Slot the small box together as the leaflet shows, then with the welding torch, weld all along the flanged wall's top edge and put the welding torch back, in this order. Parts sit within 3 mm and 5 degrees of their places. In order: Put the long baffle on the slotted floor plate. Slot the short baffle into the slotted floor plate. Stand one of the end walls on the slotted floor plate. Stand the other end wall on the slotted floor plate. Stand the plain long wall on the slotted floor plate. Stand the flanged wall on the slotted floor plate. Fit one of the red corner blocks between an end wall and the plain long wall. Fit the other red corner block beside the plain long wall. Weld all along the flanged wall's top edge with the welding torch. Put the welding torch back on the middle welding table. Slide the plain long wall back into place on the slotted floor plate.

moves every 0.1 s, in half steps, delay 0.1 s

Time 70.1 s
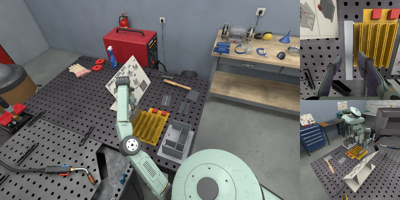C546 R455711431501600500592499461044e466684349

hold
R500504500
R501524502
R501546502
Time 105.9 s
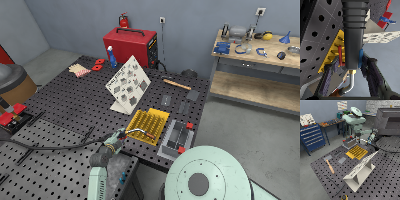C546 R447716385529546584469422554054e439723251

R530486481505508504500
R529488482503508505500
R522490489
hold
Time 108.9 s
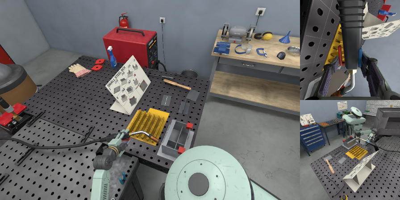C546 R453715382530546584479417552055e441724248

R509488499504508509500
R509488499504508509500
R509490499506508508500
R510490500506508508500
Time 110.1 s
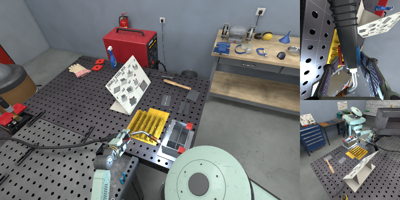C546 R453714381530545584489414550055e440725248

R508492501
R510494503
R511494505501504502500
R511492505
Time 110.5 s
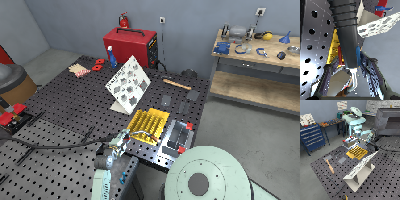C546 R454714382529545584489414550055e440725248

R511492505
R511492505
hold
R506492501
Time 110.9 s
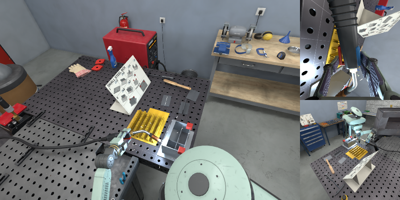C546 R455714383530545584489414550055e440725249

hold
hold
R506492501
R507494503
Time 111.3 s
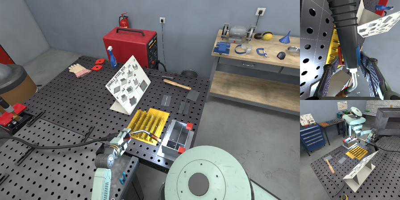C546 R454714383530545584489414550055e439724249

R508494504
R509494506
R509492506e492506513
R509492506e492506513
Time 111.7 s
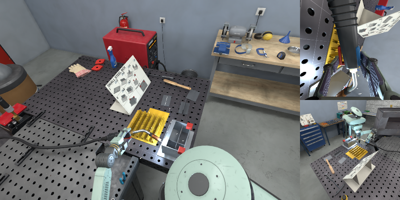C546 R455715384529545584489414550055e439724250

R508492504
R508492504
R508492504
R508492504
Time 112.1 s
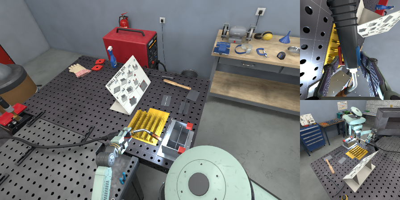C546 R455714385530545584489414550055e438725251

R507492503
hold
hold
R507492503
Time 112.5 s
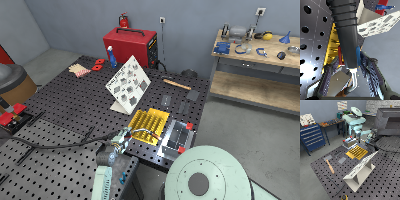C546 R455714386530545584489414550055e438724252

R508492504
R508494504
R510494503
R511492505
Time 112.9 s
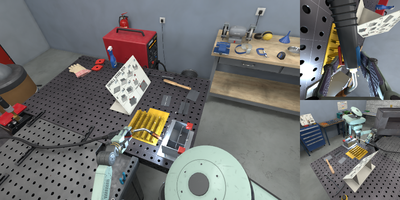C546 R456715387530545584489414550055e438724252

R511490505
R509490506
R508492504
R508492504
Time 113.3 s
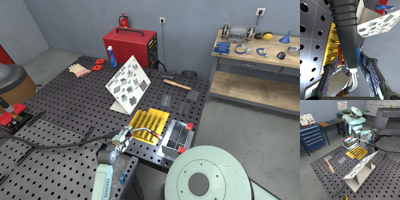C546 R456715388530545584489414550055e437723253

R508492504
hold
hold
hold
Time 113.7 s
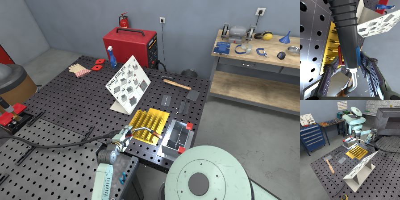C546 R456715388530545584489414550055e437723254

R508490501
R510490503
R511492505
R510492503
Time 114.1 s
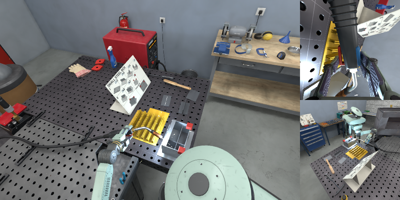C546 R457715389530545584489414550055e437722254

R508492504
R508490504
R509490506
hold
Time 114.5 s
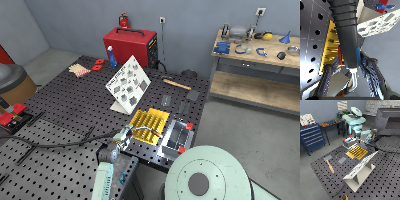C546 R457715390530545584489414550055e437722255

R508492504
R508492504
hold
hold
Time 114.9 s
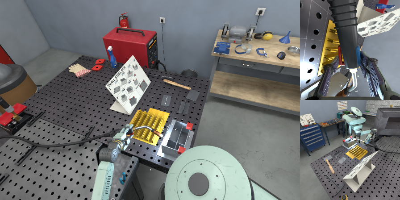C546 R458715391530545584489414550055e436721255

hold
R508492501
R508492504
R509494506
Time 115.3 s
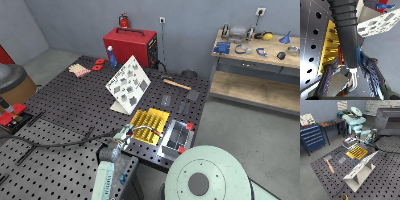C546 R458715391530545584489414550055e436721255

hold
R510492503
R508490504
R509492506
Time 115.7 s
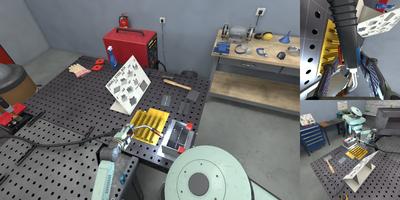C546 R458715392529545584489414550055e436720256

R509492506
hold
R510490503
hold
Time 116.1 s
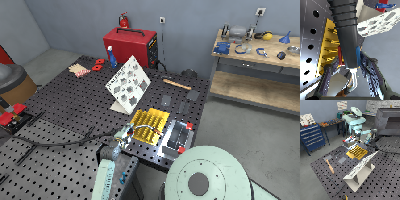C546 R459715393529545584489414550055e436719257

hold
hold
R507492503
R508492504
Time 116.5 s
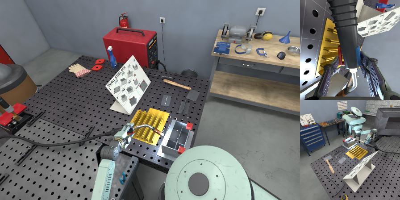C546 R459715393529545584489414550055e436719257

R508492504
R508492504
R508492504
R509492506
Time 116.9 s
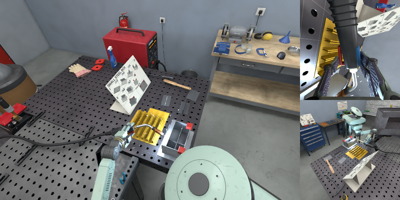C546 R459715394529545584489414550055e435719258

R509490506
R508490504
R508490504
R508492504
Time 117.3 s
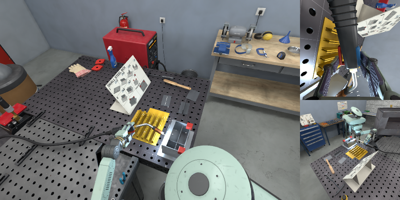C546 R459715395529545584489414550055e435718259

hold
hold
R507490500
hold
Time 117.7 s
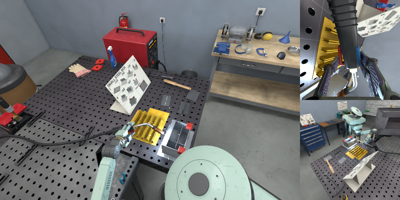C546 R460715396529545584488414550055e435718259

hold
R508492501
R508490504
R508490504
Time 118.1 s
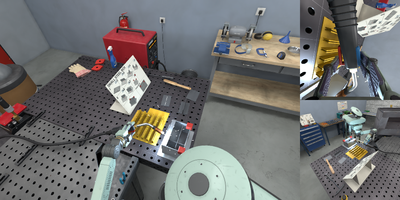C546 R460715396529545584488414550055e435717259

R508490504502502503500
R510492503
R510492503
R508492504
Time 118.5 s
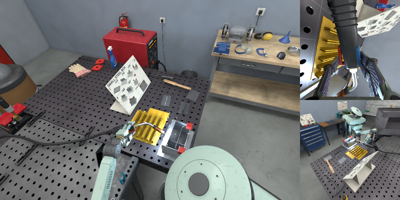C546 R460715397528545584488414550055e435716260

R508492504
R510490503
R510490503
hold
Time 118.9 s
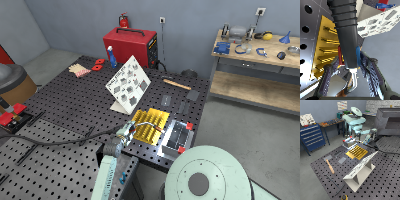C546 R461715397528546584488414550055e435715260

hold
hold
R508492501
R510492503
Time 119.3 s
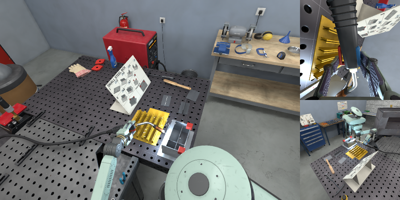C546 R461715398528546584488414550055e435715260

R510492503503504500500
R510490503
R508490504502504503500
R509492506
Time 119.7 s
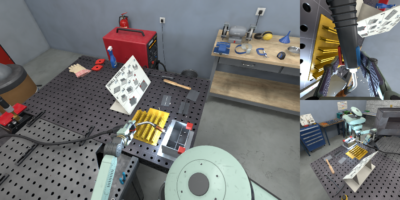C546 R461715398528545585487414550055e435715261

R511492505
R510492503
R510490503
R508490504504502502500
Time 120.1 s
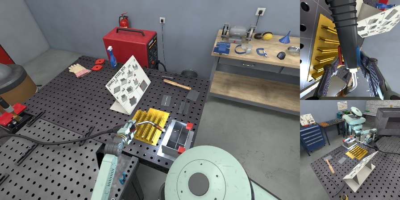C546 R462715399528546585488414550055e435714261

hold
R508492501
R508492501501506502500
hold
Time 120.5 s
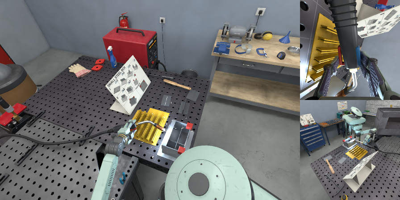C546 R462715400527545585487414550055e435713261

R507490500
hold
R508490501
R510490503
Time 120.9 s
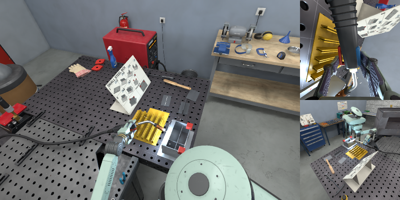C546 R462715400528545585487414550055e435713262

R510490503502502503500
R510490503
R510490503
R510492503
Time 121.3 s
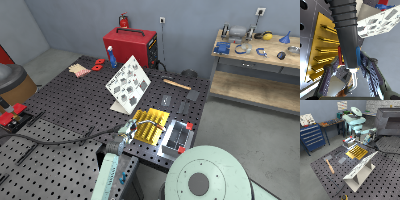C546 R462715400527545585487414550055e435712262

R508492504
R511490505
hold
R510490503
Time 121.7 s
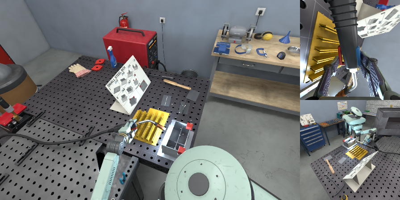C546 R463715401527546585487414550055e435711262

hold
hold
hold
R507492503
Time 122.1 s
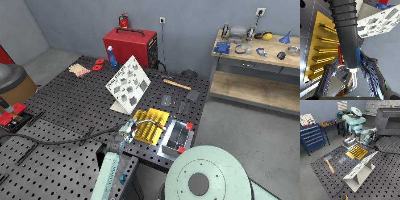C546 R463715401527546585487414550055e435711263

R508492504504502502500
R509490506
hold
R508490504
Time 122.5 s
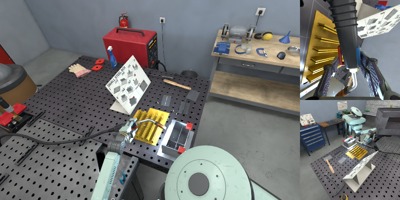C546 R463715402526545585486414549055e435710263

R508492504
R509492506
hold
R510490503
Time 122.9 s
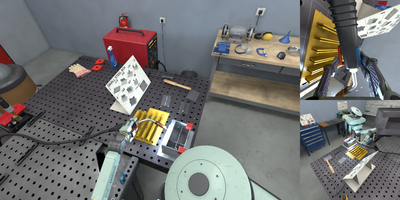C546 R464715403526545585486414549055e435709264

R510490503
R510490503
hold
hold
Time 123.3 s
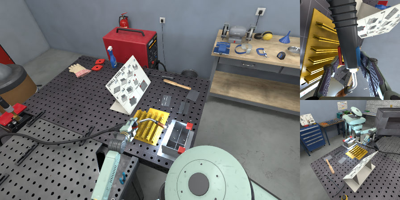C546 R464715403526545585486414549055e435708264

R508490501502504503500
R510490503
R511490505
hold
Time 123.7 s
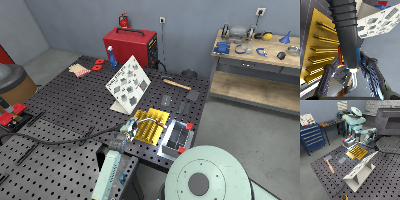C546 R464715404525545585486414550055e435708264

R508490504
R508490504502504503500
R511490505
R511490505502504503500
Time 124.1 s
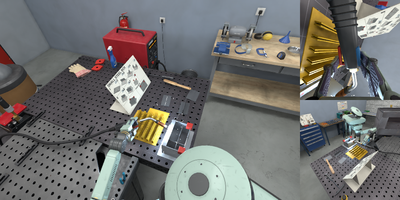C546 R464715404525546586486414550055e435707265

R511490505
hold
R508490501504504502500
hold
